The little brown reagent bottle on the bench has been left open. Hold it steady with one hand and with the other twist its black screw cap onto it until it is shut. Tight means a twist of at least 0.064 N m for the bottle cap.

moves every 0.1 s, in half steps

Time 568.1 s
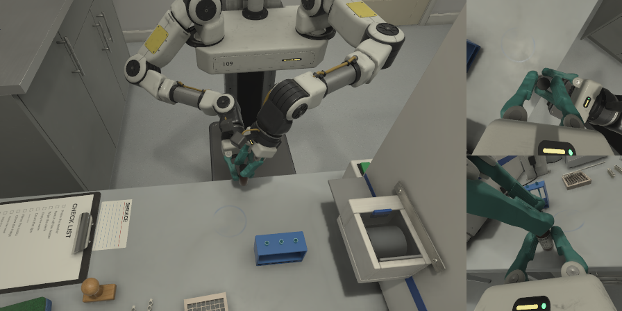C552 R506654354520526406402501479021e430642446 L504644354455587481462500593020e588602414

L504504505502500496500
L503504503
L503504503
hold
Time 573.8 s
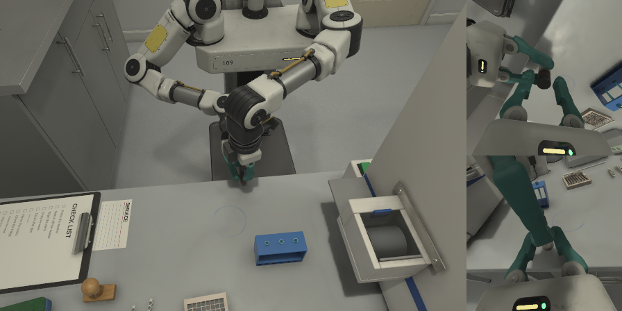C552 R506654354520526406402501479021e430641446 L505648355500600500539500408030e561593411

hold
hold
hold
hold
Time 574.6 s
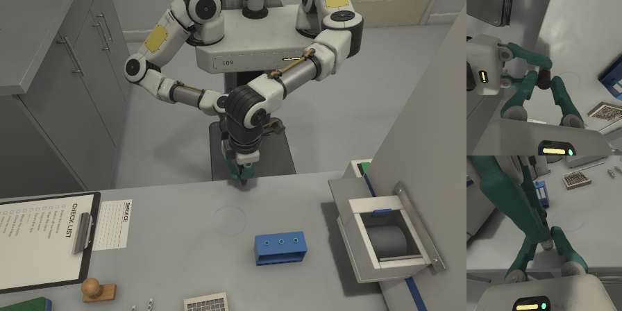C552 R506654354520526406402501479021e430641446 L505648355500600500513500401021e561593411

L501498502500622500500
L501498502500620500500e500512500
L501498502500620500500
L501498502498622501500
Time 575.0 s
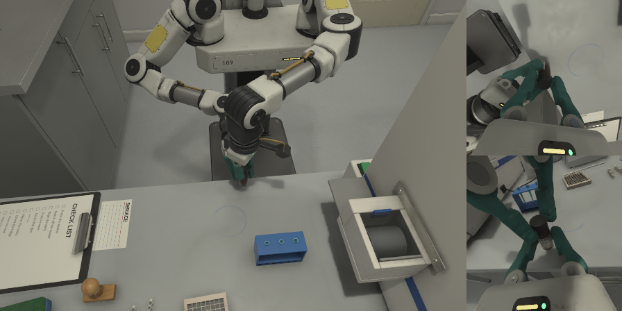C552 R506654354520526406402501479021e430641446 L505648355500600501445501417021e561594411

L501498502498622501500
L503498503498622501500
L503498503500622500500
L501498502500620500500
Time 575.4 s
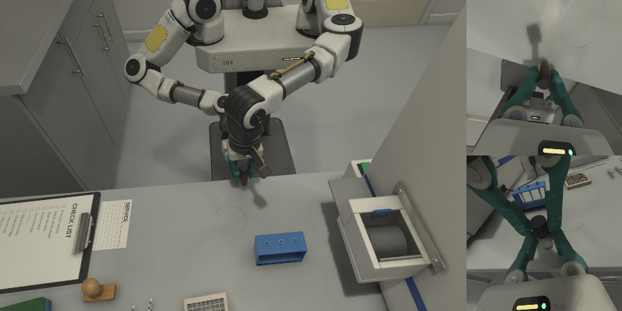C552 R506654354520526406402500479021e430641446 L505648355500600500400500494021e561595411

L501498502500620500500
L503498500501622502500
L504498502501622502500
L504498502501622502500
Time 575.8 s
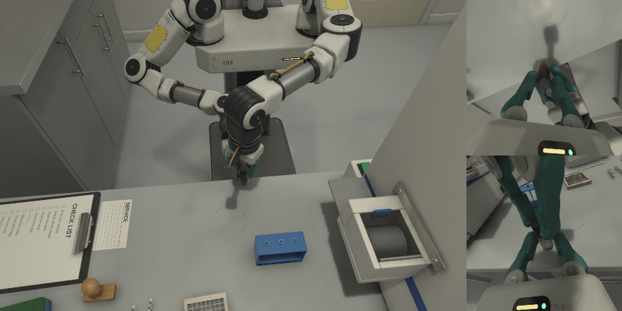C552 R506654354520526406402500479021e430641446 L505648355500600500426500568021e561595411

L503498503498616501500
L503498503500576500500
L503498503500534500500
hold
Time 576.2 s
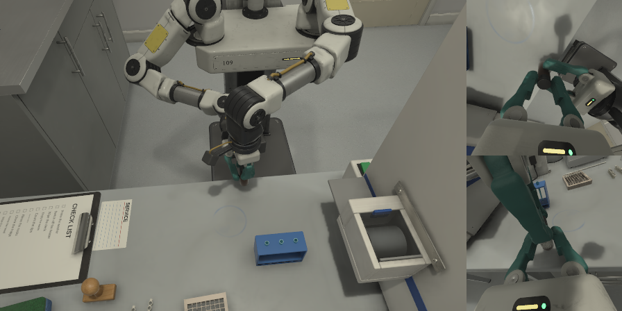C552 R506654354520526406402500479021e430641446 L505648355500600500472500596021e561595411

hold
L504498502500510500500
L504498502500520500500
L503498500500526500500
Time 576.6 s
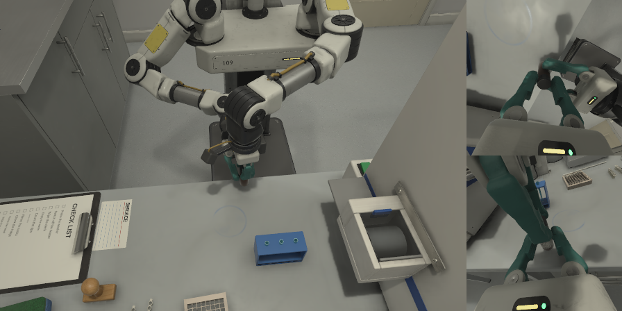C552 R506654354521526406402500479021e430641446 L505648355500600500479500598021e562595411

L503498500500528500500
L503498503500528500500
L503498503500528500500
L503498503500528500500
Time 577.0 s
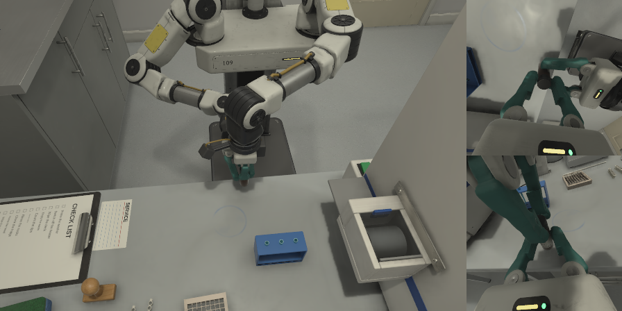C552 R506654354520526406402500479020e430641446 L505648355500600500498500600021e561595411

L503498503500528500500
L503498503500528500500
L503498503500528500500
L503498503500528500500
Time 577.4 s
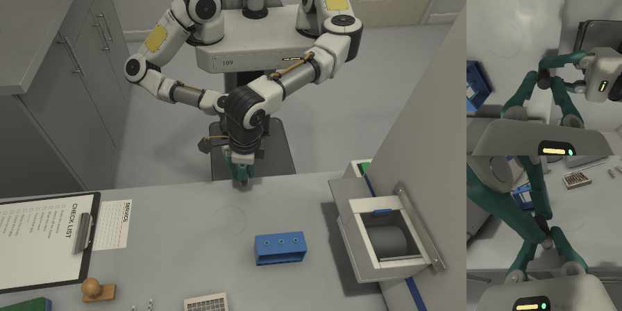C552 R506654354520526406402500479020e430641446 L505648355500600500517500599021e561595411

L503498503500526500500
L503498503500520500500
L503498503500514500500
L501498502500510500500
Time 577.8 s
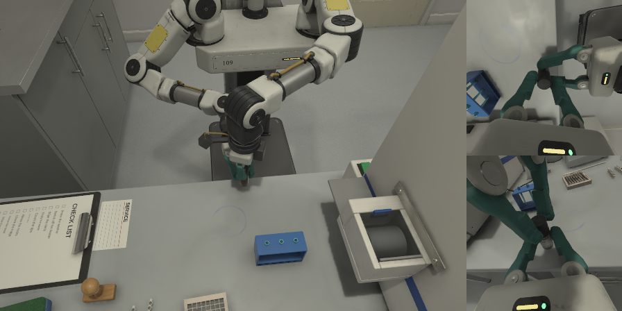C552 R506654354520526406402500479020e430641446 L505648355500600500531500595021e562595411

L501498502501510502500
L503498503501510502500
L503496503500510500500
L503496503500508500500
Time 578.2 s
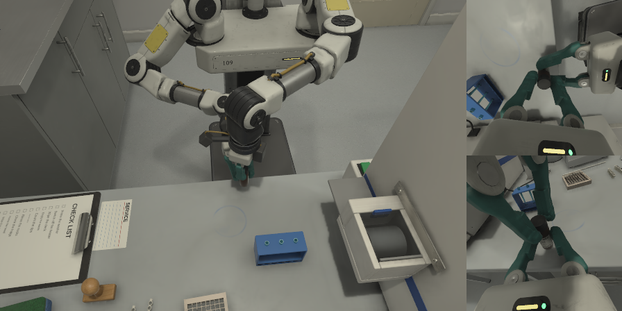C552 R506654354520526406402501479019e430641446 L505648355500600500538500593021e562595411

R501498502 L501498502500498500500
hold
hold
hold
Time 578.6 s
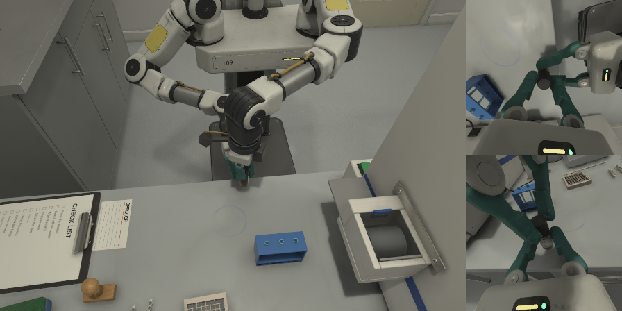C552 R506654354521526406402501479019e430641446 L505648355500600500537500593021e561595411

hold
L503498503500500500510
hold
hold
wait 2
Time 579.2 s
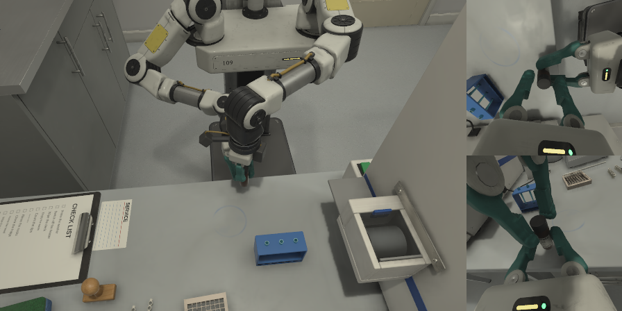C552 R506654354520526406402501479019e430641446 L505648355500600500537500593031e561595411

hold
L501496502
L503490503
L510482505
L525474510
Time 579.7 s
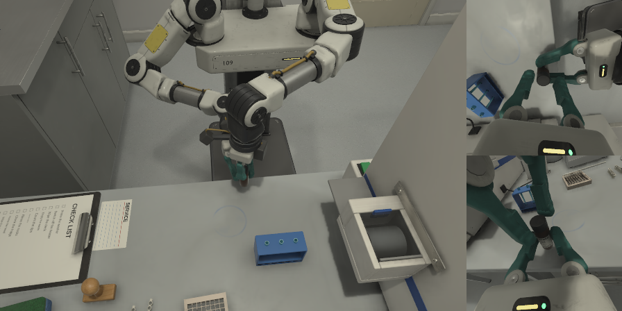C552 R506654354520526406402501479019e430641446 L506646355500600500537500593031e562594411

R493498501500502500500 L543470519
R467500499500508500500 L565472529
R437500494500514500500 L577480537
R406502492500522503500 L585482543
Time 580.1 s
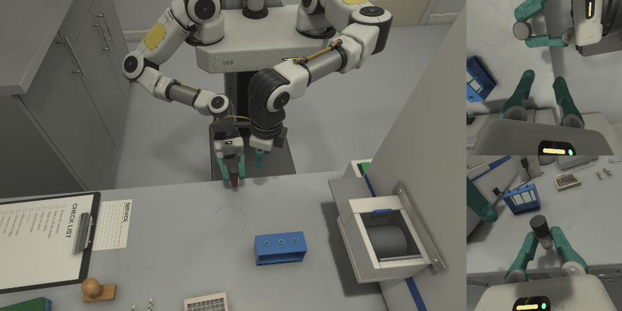C552 R498654353515526405401501485019e428641449 L518642361500600499537501593031e576591412

R387502489501526502500 L585484543
R378504487500528500500 L584484541
R375502487500528500500 L574488537
R375504487498528501500 L552490526
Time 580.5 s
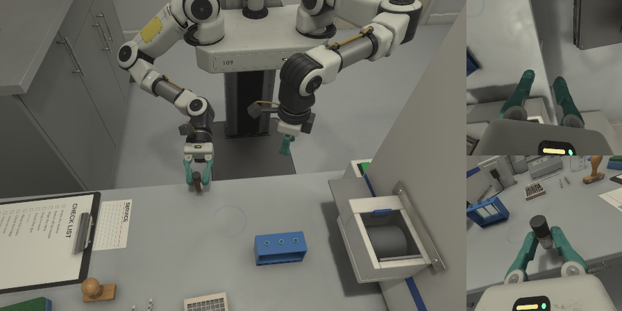C552 R474655350497526404400500503019e423638457 L533639368500600499537501593031e593588417

R375502487498528501500 L530494516
R375504487500528500500
R382504489500528500500 L505498503
R395506488500524500500 L503498503
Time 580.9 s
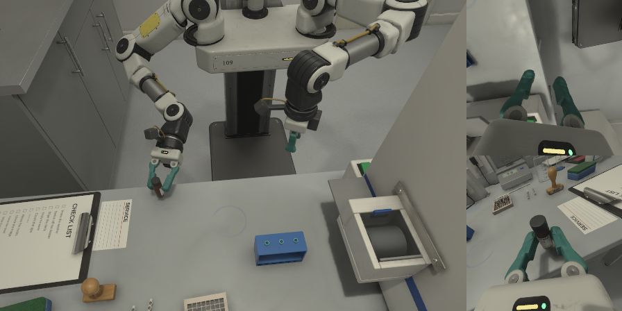C552 R453656348482526405402500519019e420636463 L535639369500600500537500593031e597587419

R417508490500520500500
R450514491
R479516491501506502500
R495514494
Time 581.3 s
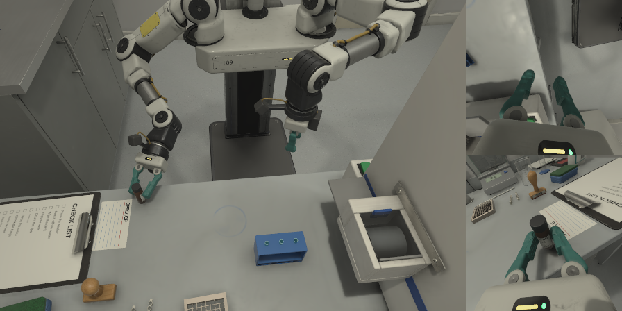C552 R441660345473526407404500528019e421637464 L535638369500600500537500593031e597587419

R500508497
hold
R503500500
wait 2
R501498502499500498526
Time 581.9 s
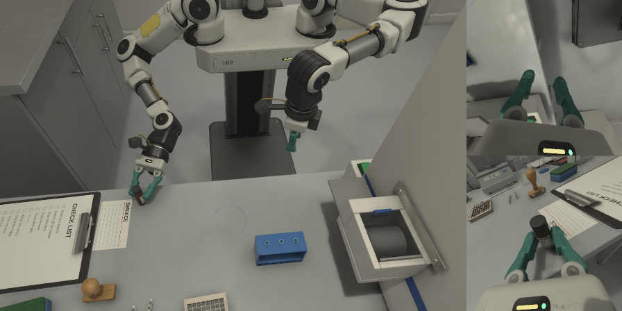C552 R441660345473526407404500528019e421637463 L535638369500600500537500593031e597587419

hold
hold
R501498502
hold
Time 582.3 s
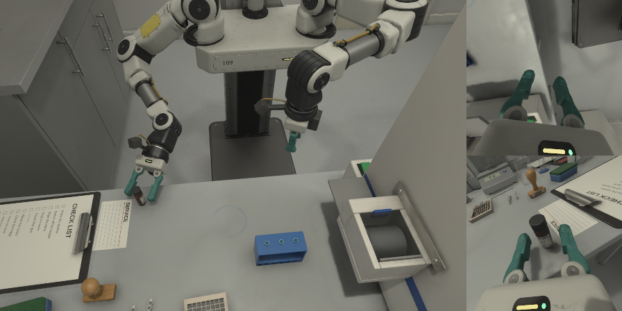C552 R441661345473526407404501528046e421637463 L535639369500600500537500593031e597587419

R504496507
R506496516
R510492536
R513488552498498501500
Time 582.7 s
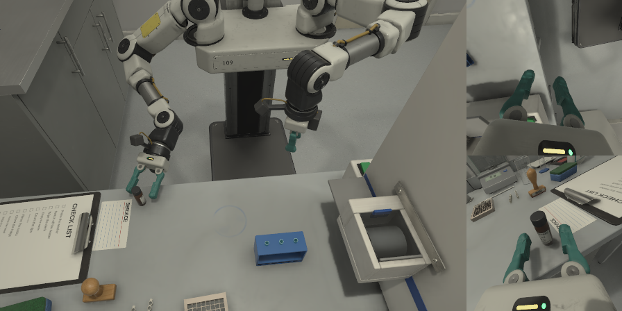C552 R442660348473526407404501528046e421637466 L535639369500600500537500593031e597587419

R519478565
R523470573
R524462577
R523458578
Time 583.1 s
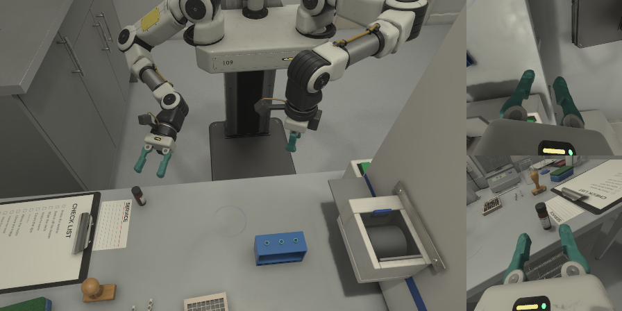C552 R446655361474525407404500527046e419635477 L535639369500600500537500593031e597587419

R519462565
R514472546
R508482525
hold
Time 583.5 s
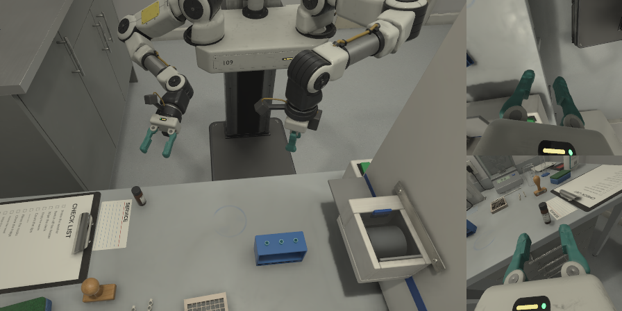C552 R449650371474525407404500527046e418631484 L535638369500600500537500593031e597587419

R501496504
hold
hold
hold
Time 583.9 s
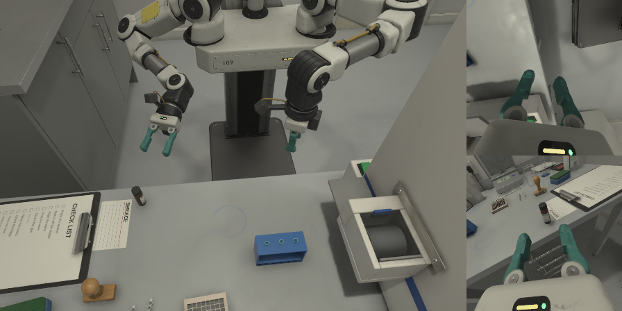C552 R449649371474525407404500527046e418631485 L535639369500600500537500593031e597587419

hold
hold
hold
hold
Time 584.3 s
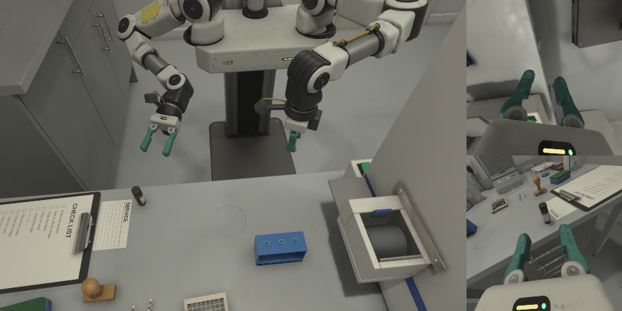C552 R449649371474525407404500527046e418631485 L535639369500600500537500593031e597587419

done
